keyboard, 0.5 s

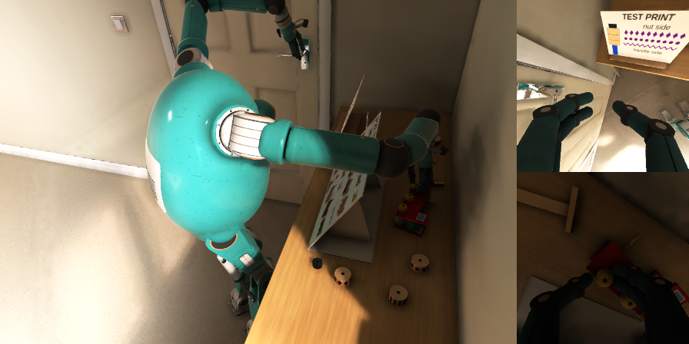R 427 832 907, 1 100 -4, 20 -4 -98, 27, tips 0 -22 145, 12 22 146, -12 23 147. L 104 567 1465, 35 90 25, -14 32 -94, 27, tips 0 22 146, 12 -22 146, -12 -22 146. Base. Camera 907, -7 62 78, 99 11 0

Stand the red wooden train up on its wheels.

R> a1 r40 s2 i1 q8 l2 z37 thumb 0 -22 1 index 0 21 1 middle 0 21 0
